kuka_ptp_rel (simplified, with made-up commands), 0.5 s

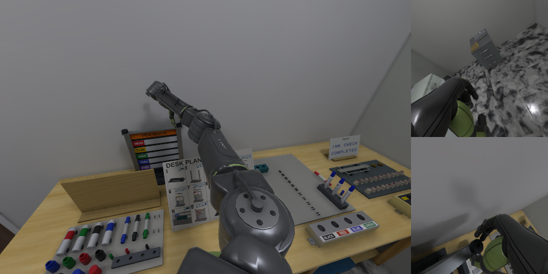R joints 88 56 -63 41 31 -102 79, 481 -684 327, -1 0 -100, -29 -96 1, 32, tips 14 23 124, 24 70 125, 6 71 125, -10 42 58, -21 40 52. L joints 101 71 -86 77 62 -84 53, 521 566 351, -2 -3 -100, -66 -75 4, 19, tips 17 -23 106, 17 -71 108, 6 -44 74, -10 -40 66, -21 -39 60. Torso joints 469. Base. Head -66 31. Camera 60 -83 681, 34 -78 -52, -92 -40 0

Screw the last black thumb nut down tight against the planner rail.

R: PTP_REL {A1 -4.57, A2 13.70, A3 0.00, A4 19.75, A5 13.18, A6 12.94, A7 -21.00}
R: GRIP(33.6)
R: SET_index({index_x -0.5, index_y 1.2, index_z 0.0})
R: SET_ring({ring_x 0.2, ring_y -1.6, ring_z 5.4})
R: SET_little({little_x -0.2, little_y -0.2, little_z 4.4})
L: PTP_REL {A1 0.05, A2 0.01, A3 0.02, A4 0.00, A5 0.01, A6 -0.05, A7 -0.04}
L: GRIP(19.5)
